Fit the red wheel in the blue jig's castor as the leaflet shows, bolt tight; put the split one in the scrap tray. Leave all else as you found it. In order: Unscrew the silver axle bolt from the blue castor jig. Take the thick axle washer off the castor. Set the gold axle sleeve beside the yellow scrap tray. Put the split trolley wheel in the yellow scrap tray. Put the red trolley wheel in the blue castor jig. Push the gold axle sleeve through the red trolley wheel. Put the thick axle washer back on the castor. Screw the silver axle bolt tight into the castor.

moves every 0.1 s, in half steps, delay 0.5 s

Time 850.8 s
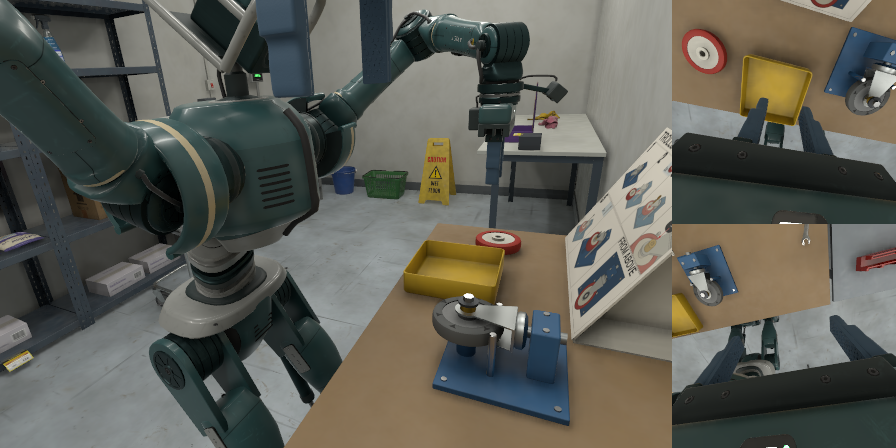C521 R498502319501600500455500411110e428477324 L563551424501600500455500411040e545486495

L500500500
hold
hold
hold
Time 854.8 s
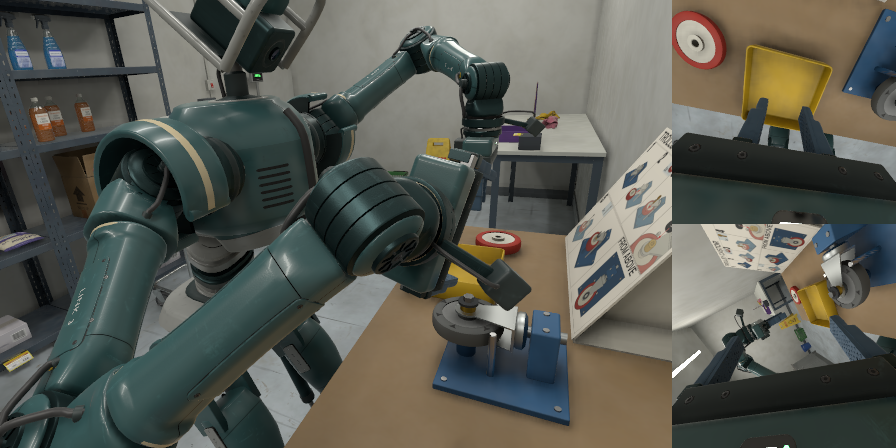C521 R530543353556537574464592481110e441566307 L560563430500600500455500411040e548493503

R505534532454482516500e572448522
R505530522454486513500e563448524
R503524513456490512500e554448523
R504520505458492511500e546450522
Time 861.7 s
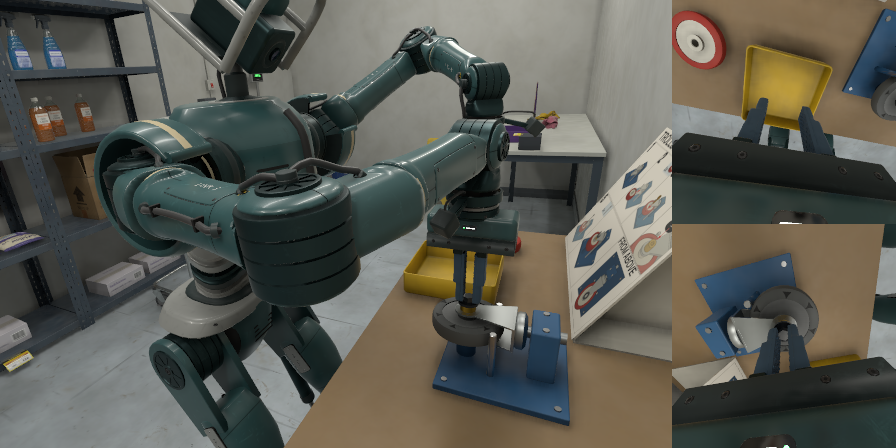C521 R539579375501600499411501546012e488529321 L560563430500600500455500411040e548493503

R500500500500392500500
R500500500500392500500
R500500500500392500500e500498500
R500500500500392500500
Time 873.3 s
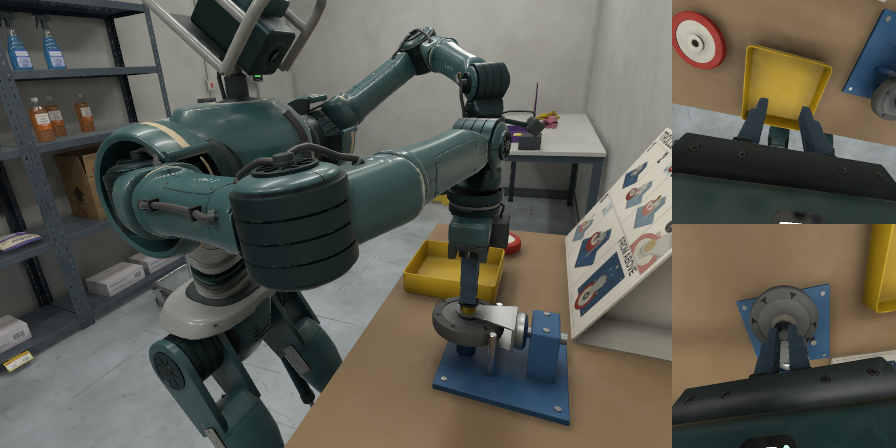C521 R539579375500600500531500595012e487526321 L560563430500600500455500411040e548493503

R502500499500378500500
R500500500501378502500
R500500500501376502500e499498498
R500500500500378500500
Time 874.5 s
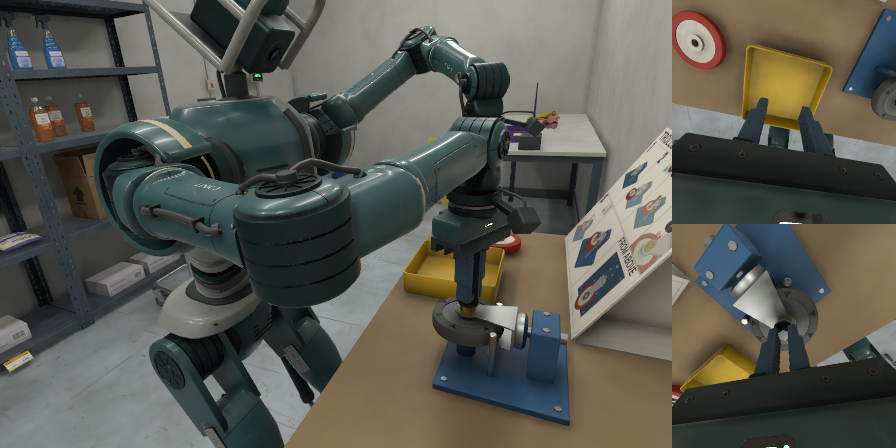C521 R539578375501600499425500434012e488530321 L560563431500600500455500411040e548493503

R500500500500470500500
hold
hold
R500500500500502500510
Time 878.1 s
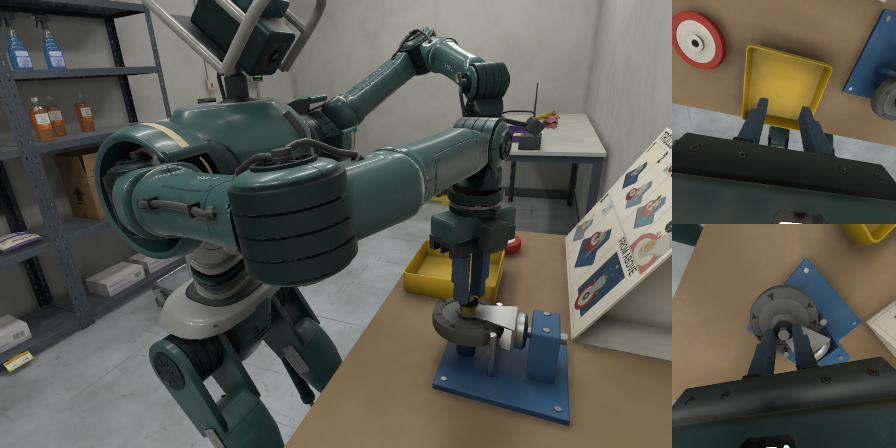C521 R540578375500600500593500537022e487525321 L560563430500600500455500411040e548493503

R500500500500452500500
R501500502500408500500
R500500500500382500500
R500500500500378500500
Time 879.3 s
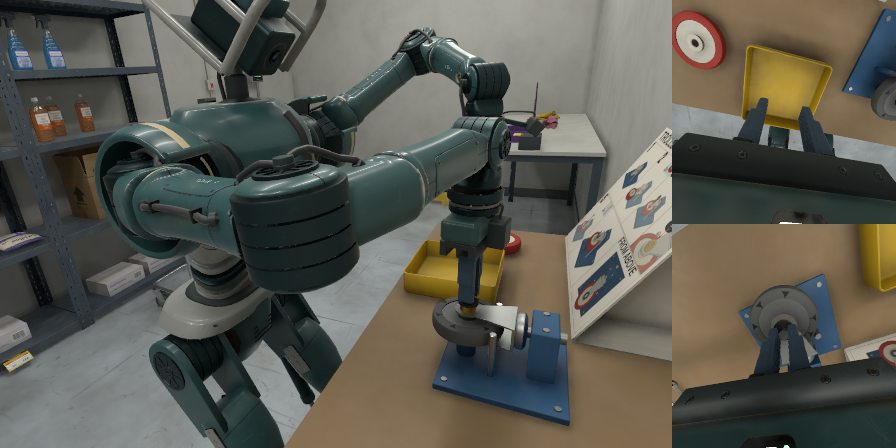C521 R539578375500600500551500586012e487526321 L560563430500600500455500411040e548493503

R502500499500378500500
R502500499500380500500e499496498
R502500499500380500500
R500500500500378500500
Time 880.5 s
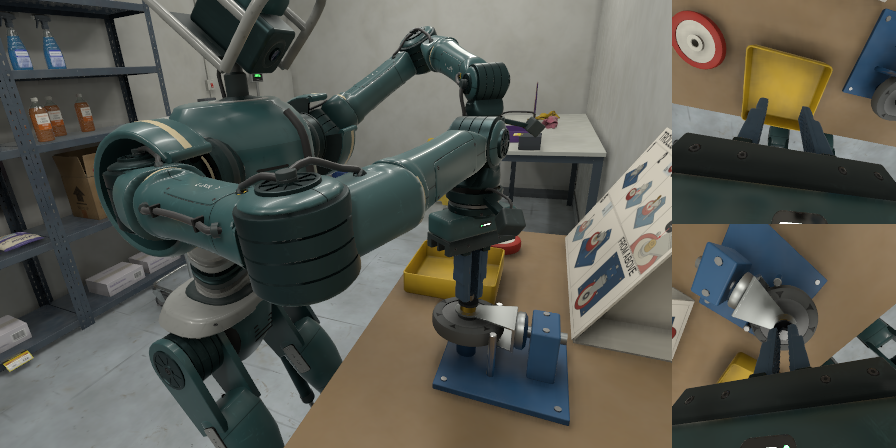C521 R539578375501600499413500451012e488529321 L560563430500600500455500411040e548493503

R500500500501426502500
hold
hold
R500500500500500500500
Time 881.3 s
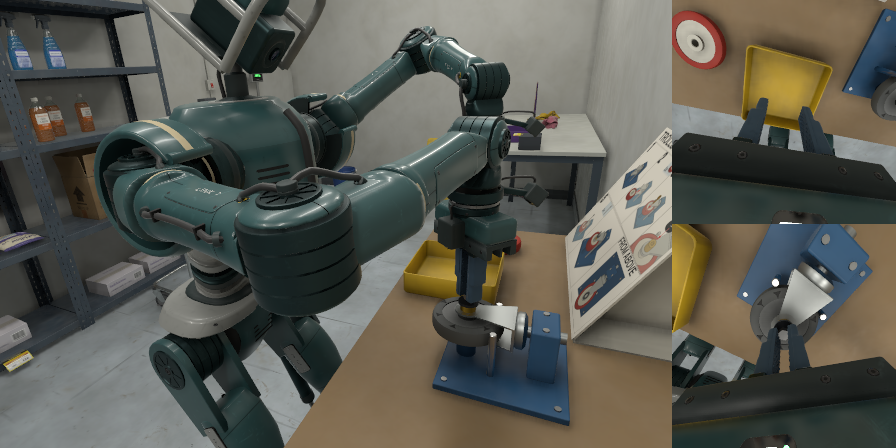C521 R539578375500600500535500406012e488531321 L560563430500600500455500411040e548493503

R500500500500508500500
R500500500500548500500
R500500500500592500500e500494500
R500500500500616500500
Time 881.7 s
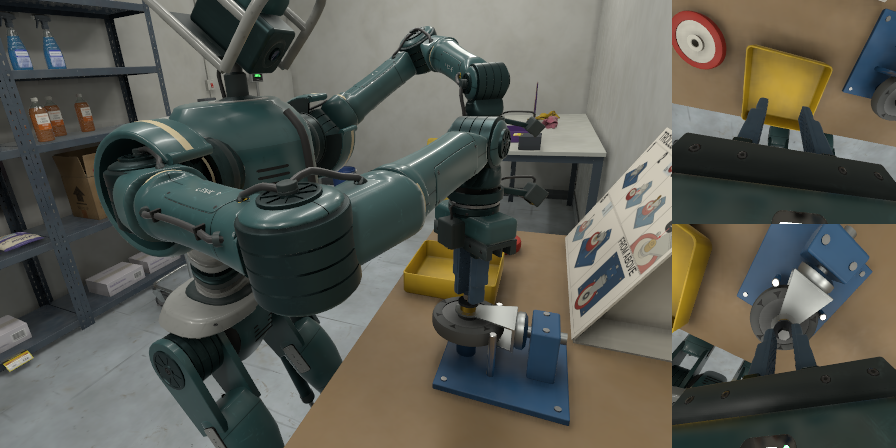C521 R539578375500600500535500406022e488531321 L560563430500600500455500411040e548493503

R502500499500622500500
R500502500500622500500
R500500500500622500500
R500500500500622500500e501492502
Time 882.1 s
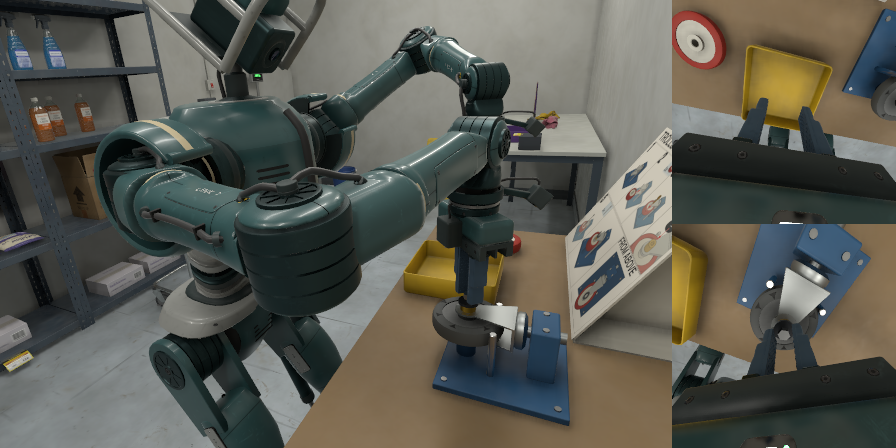C521 R539578375500600500514500401022e488531321 L560563430500600500455500411040e548493503

R500500500500622500500
R500500500500620500500
R500500500500622500500
R500500500500622500500
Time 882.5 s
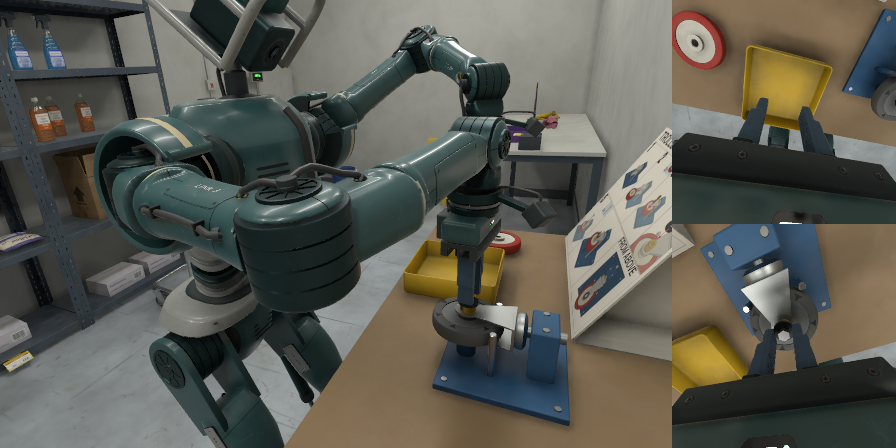C521 R540578375501600500442500419022e488530321 L560563430500600500455500411040e548492502

R500500500498624501500e502492503
R500500500498624501500
R500500500500620500500
R500500500500620500500
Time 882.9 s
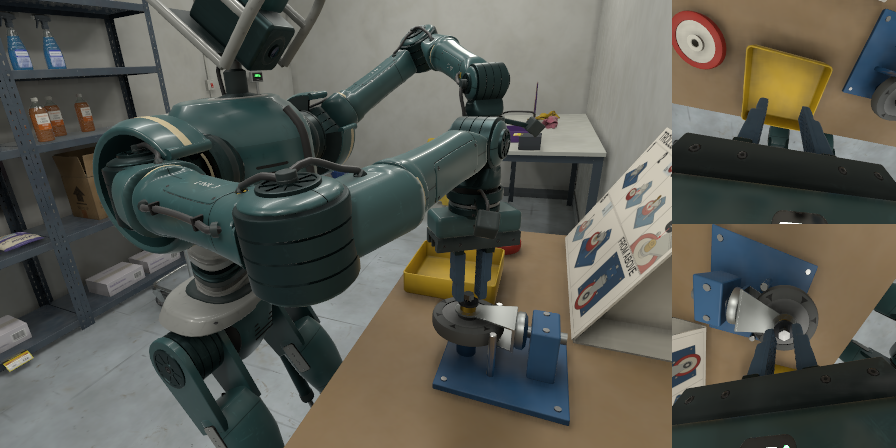C521 R540578375501600499400501492022e488529321 L560563430500600500455500411040e548492502

R500500500500622500500
R501500502500622500500e497486500
R500500500500622500500
R500498500498622501500
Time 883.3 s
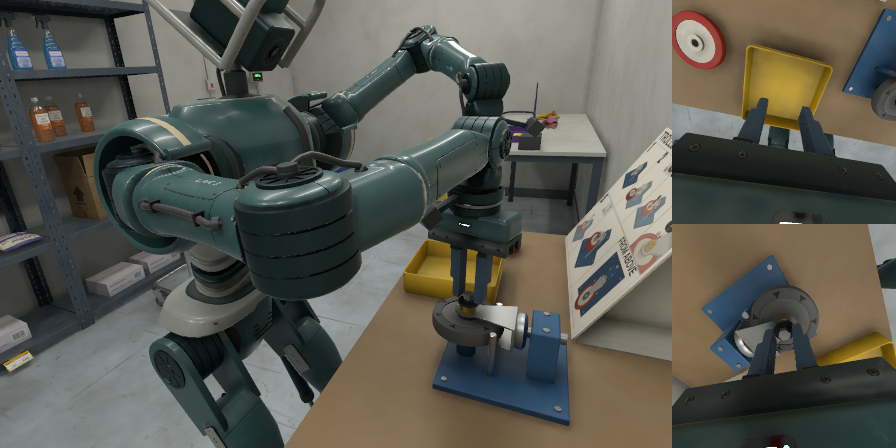C521 R540578375500600499438501579022e488528321 L560563431500600500455500411040e548492502

R500498500498622501500
R500502500500620500500
R500500500500620500500
R500500500500622500500
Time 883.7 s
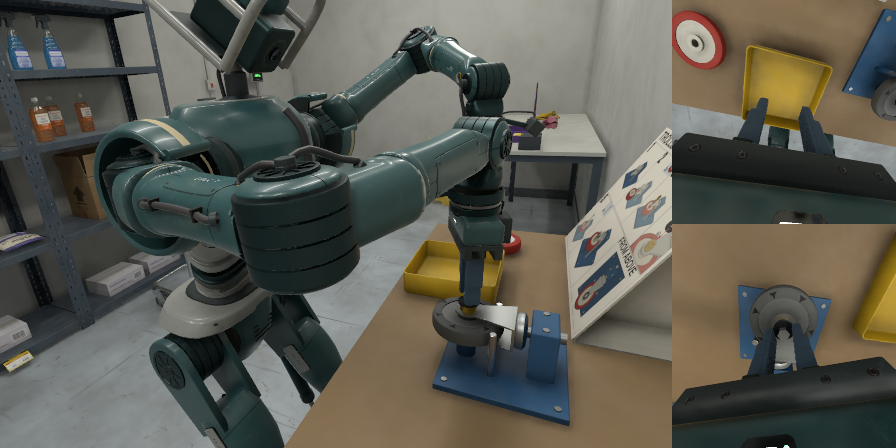C521 R540578375500600500521500598022e488527321 L560563431500600500455500411040e548493503

R501500502498614501478
R498500501500574500500
R500500500500530500500
R502500499
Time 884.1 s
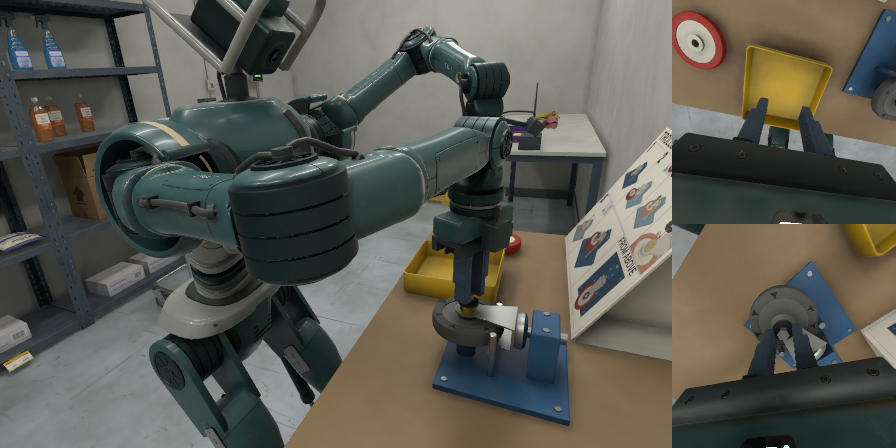C521 R540578375500600500588500547022e487525321 L560563431500600500455500411040e548493503

R502500499500492500500
R502500499500450500500
R502500499500406500500
R502500499500382500500
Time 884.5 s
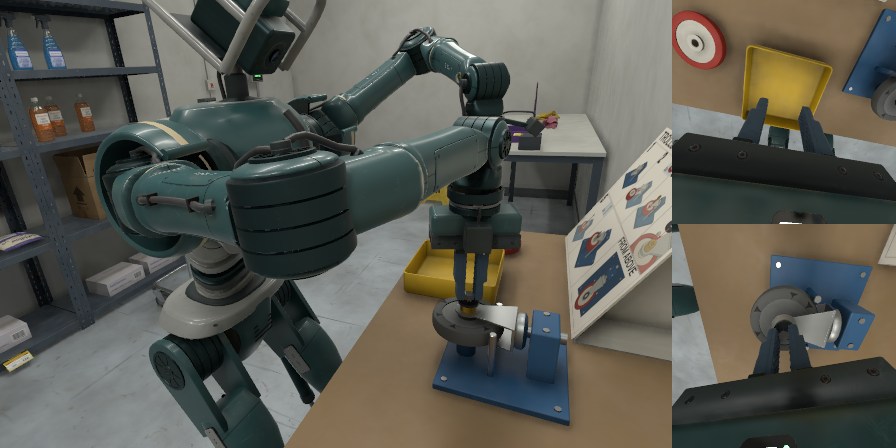C521 R539578375500600500599500486013e487524321 L560563431500600500455500411040e548493503

R502500499500378500500
R502500499500376500500
R502500499502376499500
R502500499502376499500
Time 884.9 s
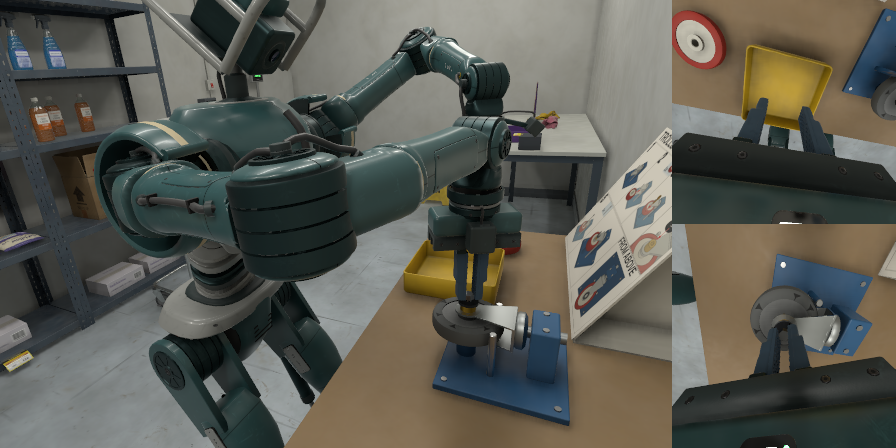C521 R539578375500600500600500506012e487524321 L560563431500600500455500411040e548493503

R502500499502378499500
R502500499502380499500e499500498
R503500500502376499500
R503500500502378499500
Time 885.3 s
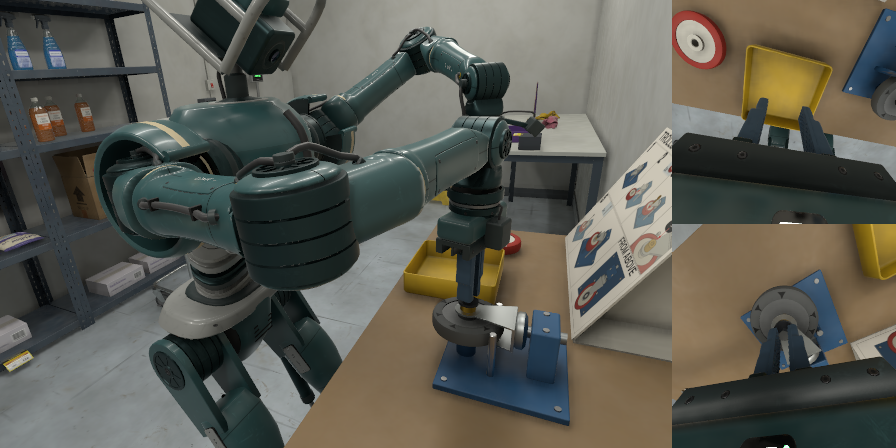C521 R539578375499600500561501579012e488526322 L560563430500600500455500411040e548493503

R503500500502380499500
R503500500502378499500
R503500500502376499500
R503500500502378499500
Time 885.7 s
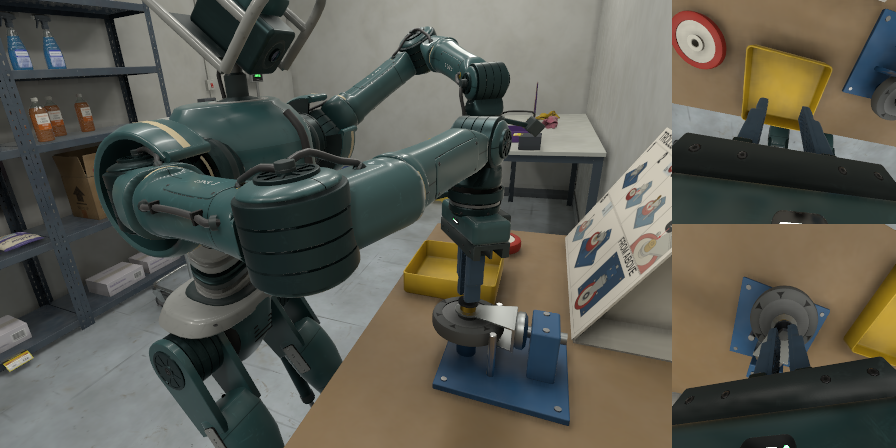C521 R539578375500600499478500598012e488527321 L560563430500600500455500411040e548493503

R501500502502380499500
R501500502502380499500
R501500502502376499500
R501500502500378500500e500498500
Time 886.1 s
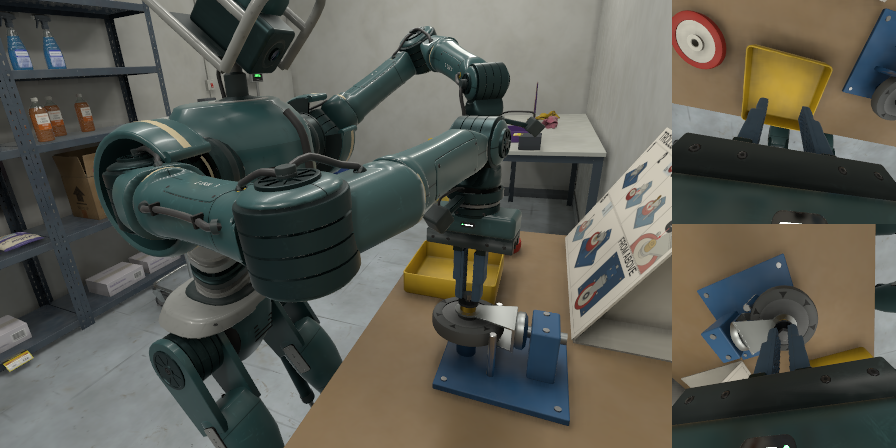C521 R539578375500600499411500546012e488528321 L560563430500600500455500411040e548493503

R500500500500378500500
R500500500500378500500
R500500500500386500500
R500500500500426500500
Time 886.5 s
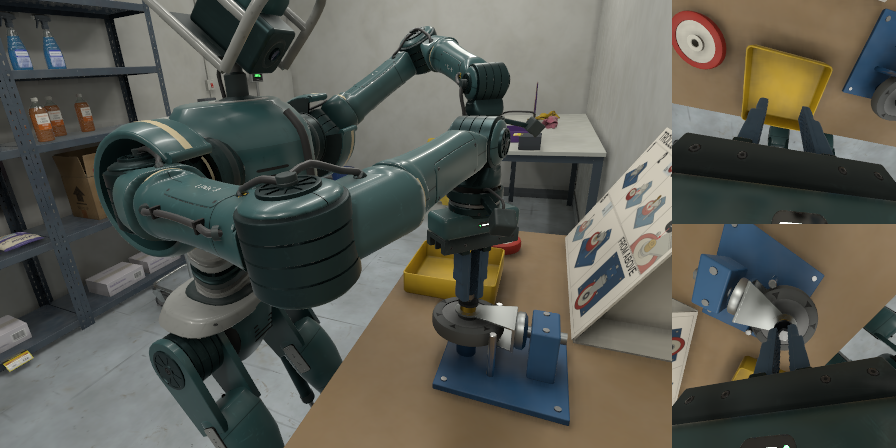C521 R540578375501600499407500462012e488530321 L560563430500600500455500411040e548493503

R500500500500472500500
hold
hold
R500500500500500500526
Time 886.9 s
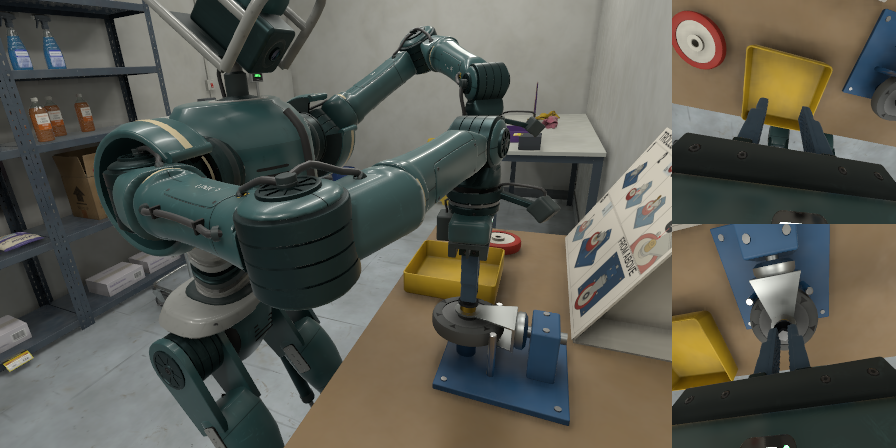C521 R540578375501600499470500405012e488530321 L560563431500600500455500411040e548493503

hold
hold
hold
hold
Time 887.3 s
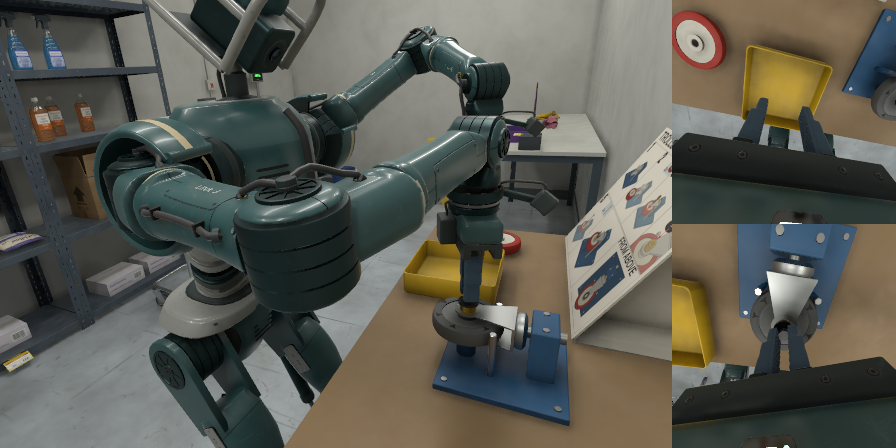C521 R540578375501600500491500400012e488530321 L560563430500600500455500411040e548493503

hold
R500502500
R500508500
R500514500
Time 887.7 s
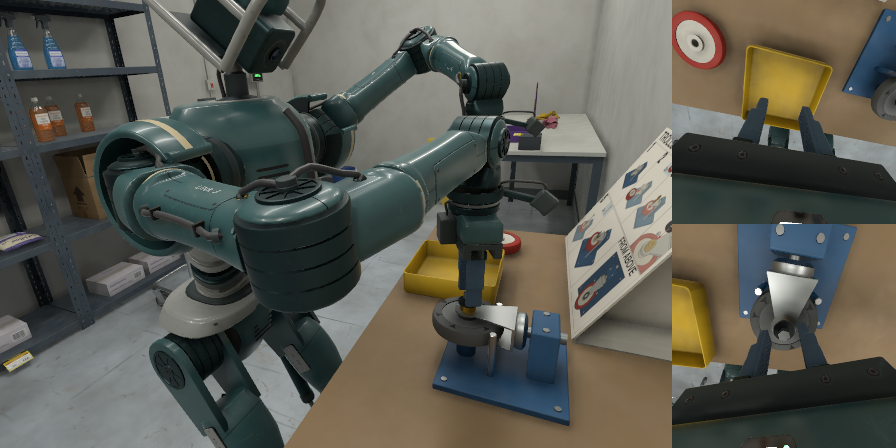C521 R540578375501600500491500400038e488530321 L560563430500600500455500411040e548493503

R500518500
R500516500
R500510500
hold
hold
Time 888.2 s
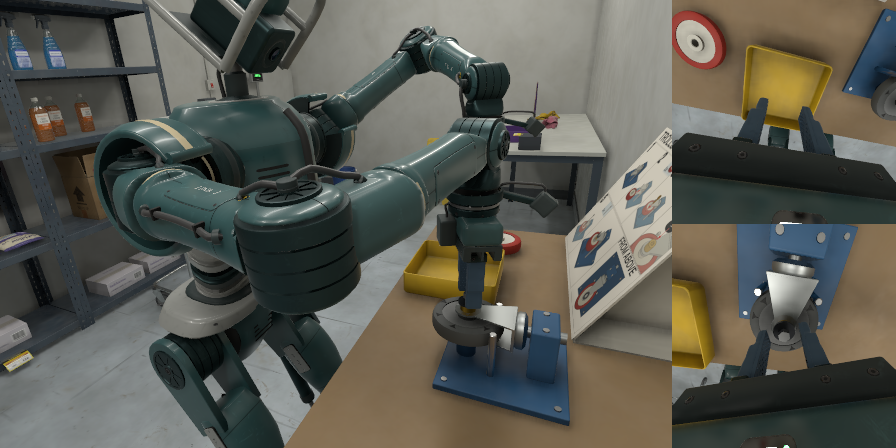C521 R540579375501600499491500400038e488531321 L560563430500600500455500411040e548493503

R500500500500500500462
hold
hold
hold
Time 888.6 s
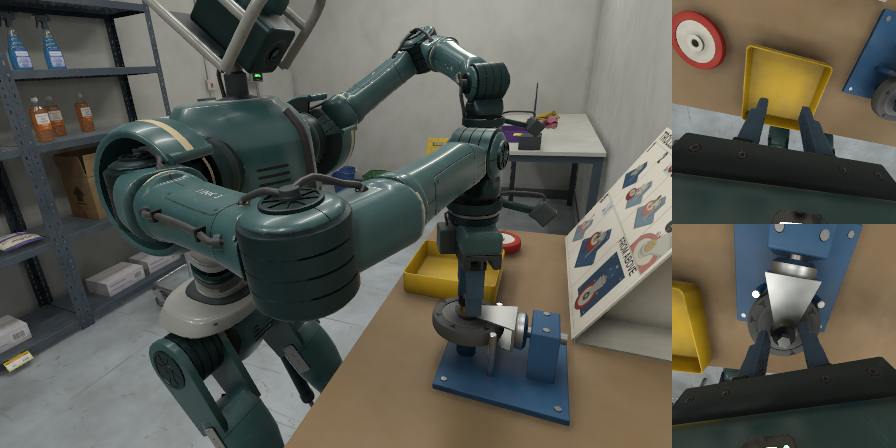C521 R540582375501600500491500400038e488532321 L560563430500600500455500411040e548493503

hold
hold
hold
R500496500
R500492500
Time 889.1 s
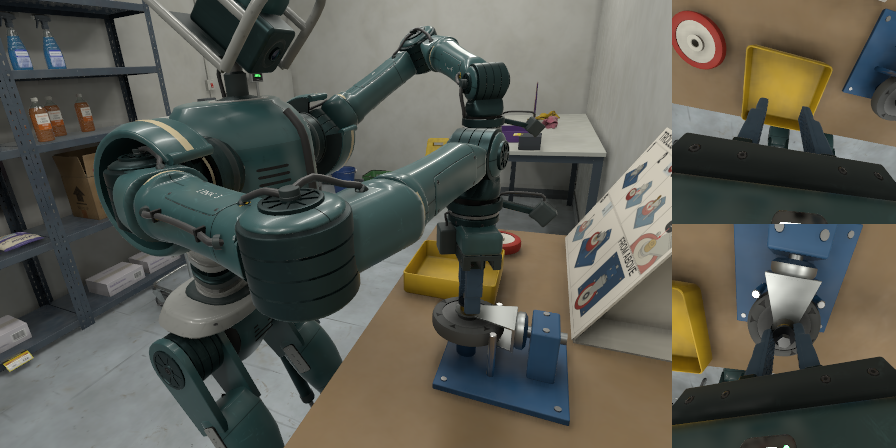C521 R540582375501600500491500400026e488532321 L560563430500600500455500411040e548493503

R500490500
R500492500
R500492500
R500492500
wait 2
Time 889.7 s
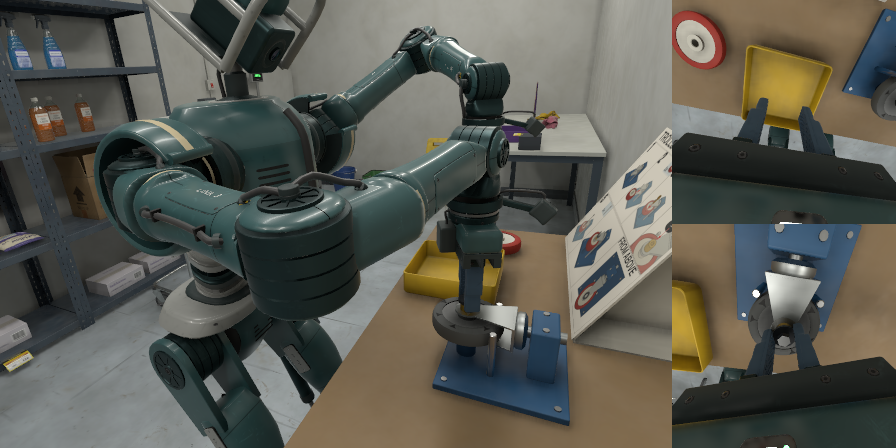C521 R540581375501600500491500400025e488532321 L560563430500600500455500411040e548493503

hold
R500482500 L500500500500500500520
R500460500
R500440500
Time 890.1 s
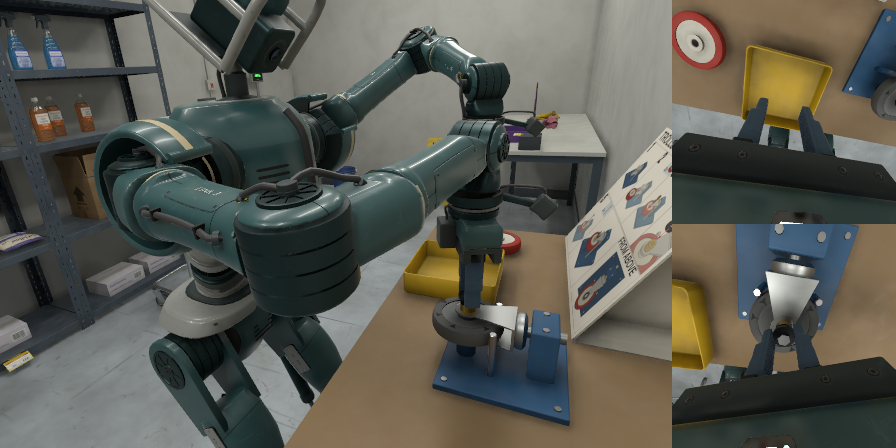C521 R540579375501600500491500400025e487531321 L560563430500600500455500411040e548493503

R499432498 L499500498
R491432489500502500500 L495502484
R477440475500506500500 L488504466
R456466451501514502500 L479508442
R441492432501520502500 L471510426e508486424
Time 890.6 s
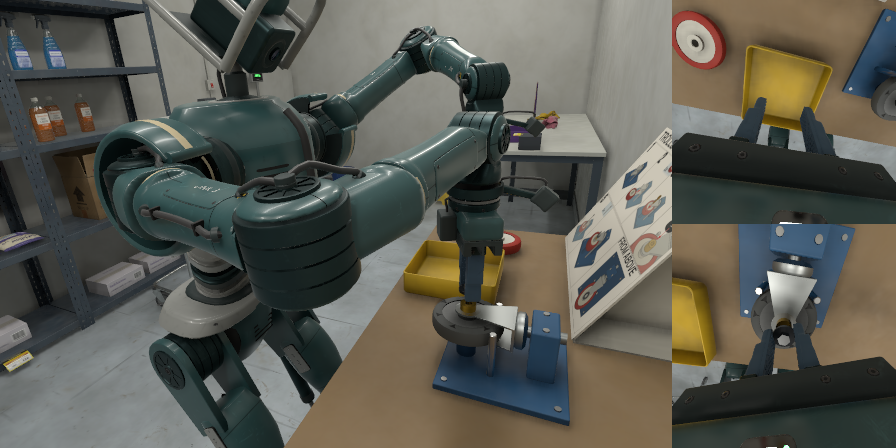C521 R540575375501600500491500400025e488529321 L560563430500600500455500411049e548493503

R430506423500522500500 L466512409e506486408
R430506423498520501500e412504448 L465512405e504492402
R432506424500520503500e408504453 L465514402e501498402
R432506424500520503500 L465514402e495502401
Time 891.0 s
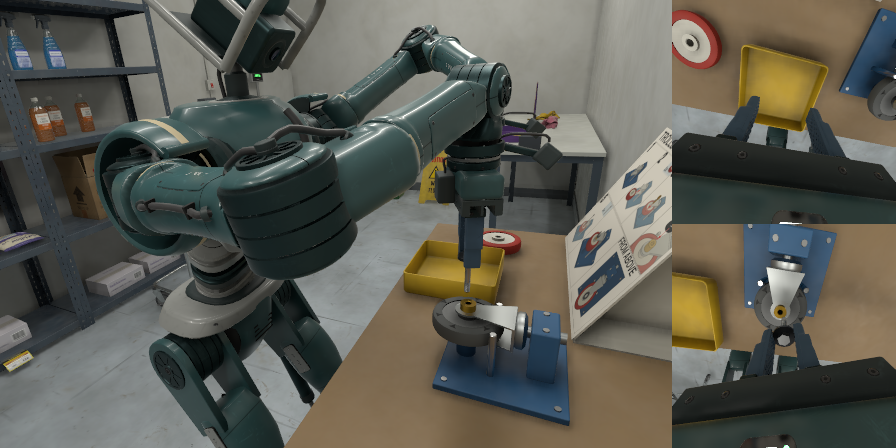C521 R538563374501600500490500400025e486523320 L559563428500600500455500411060e549492499

R430506423500522500500 L464514401499502498500e491508402
R429504421500522500500 L463512402e485512404
R429506421498522501500 L466512409e481516413
R432506424498520501500 L472510420e481516425
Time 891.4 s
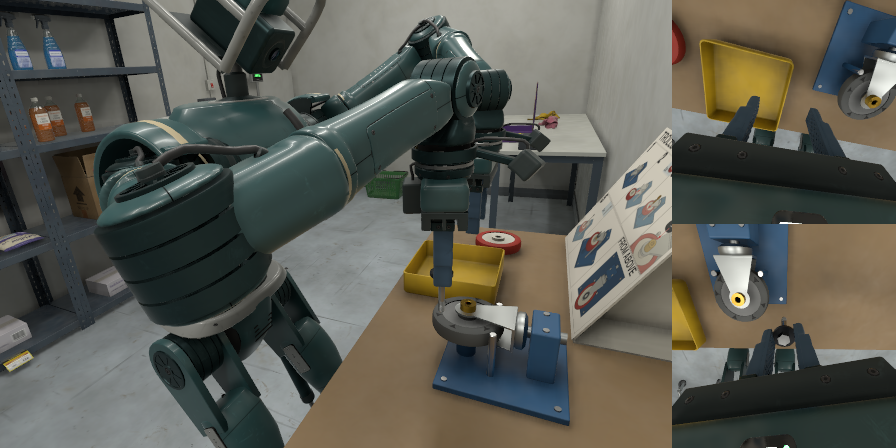C521 R524561358501600500475500403025e469524309 L552566410500600501455500411060e550490481

R434504427500520500500 L478508438e484514441
R439504431500518500500 L483506457e487510462
R452504446498516501500 L493504478
R468502464498510501500
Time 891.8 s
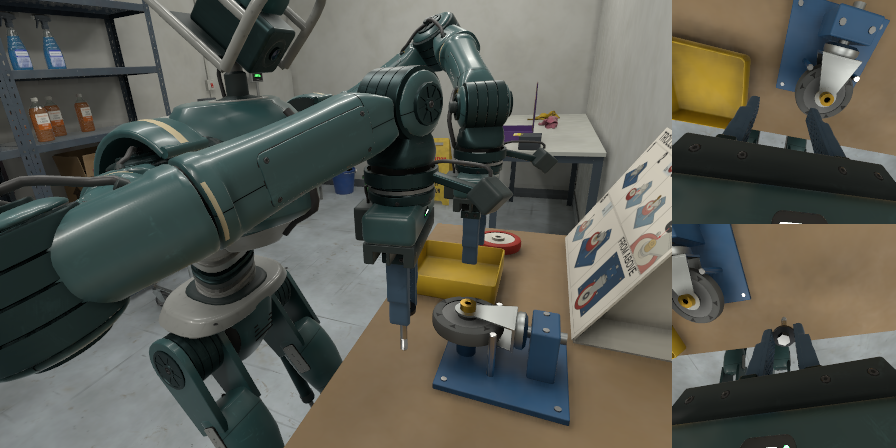C521 R509562342501600500460501408025e448526301 L545568389500600501455501411060e548491460

R482500481
R494500492500502500500
hold
hold
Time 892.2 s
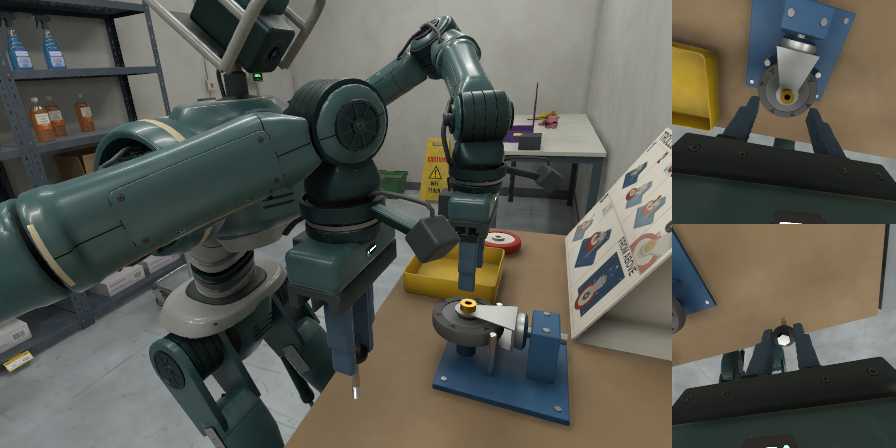C521 R495564326501600500448501415025e427528300 L539570376500600501455501411060e544494447

hold
L500516503498500501476
L499534506
L499544506
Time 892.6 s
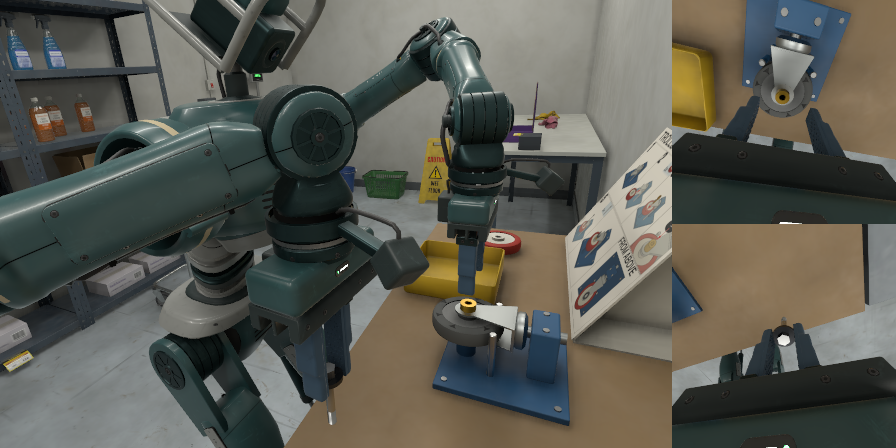C521 R490564321501600499444500417025e421529301 L539570375500600500455500411060e544495446

L500540503
L498534501
L500528500
L500518500
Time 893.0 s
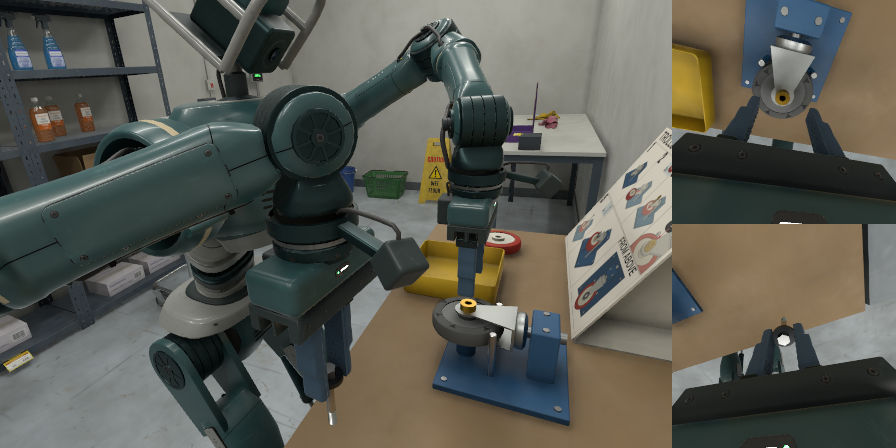C521 R491564321501600499443500418025e421529301 L539573375500600499455499411055e545495446

hold
hold
L500500500500500500464
hold
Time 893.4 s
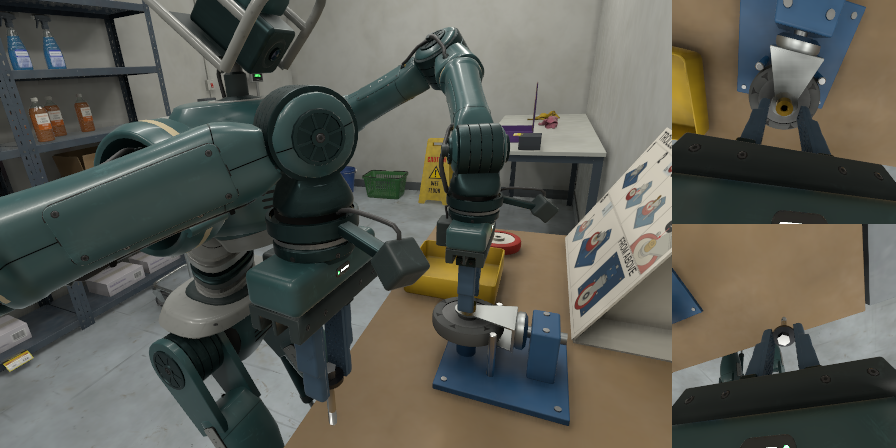C521 R491564321501600500443500418025e421529301 L539580375500600499455499411036e546499445

hold
hold
hold
hold
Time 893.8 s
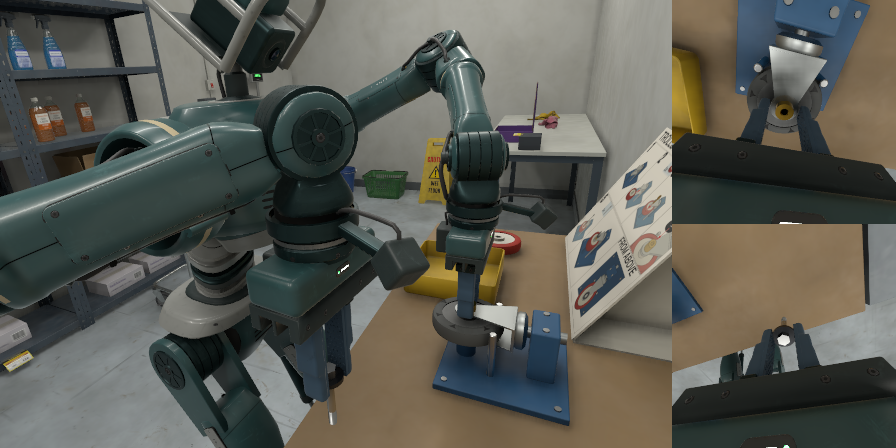C521 R491564321501600499443500418025e421529301 L539582375500600499455499411036e547500445

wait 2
L500482500
L500462500
L501444502e490470513
L505440503
L521450517500498500500
